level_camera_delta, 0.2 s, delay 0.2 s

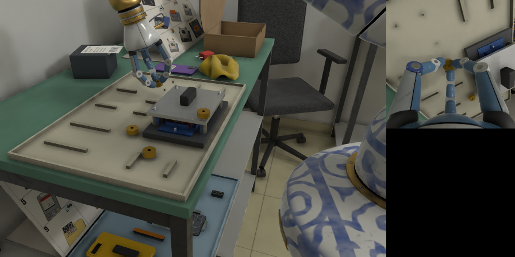R -93 290 741, 29 96 0, 31 -9 -95, 17, tips 0 -21 146, 11 5 143, -15 8 145. Base. Camera 1208, 0 51 86, 100 1 0

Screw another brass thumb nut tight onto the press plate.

R495518506501500498485t500515493i494494496m510486492 B500500500
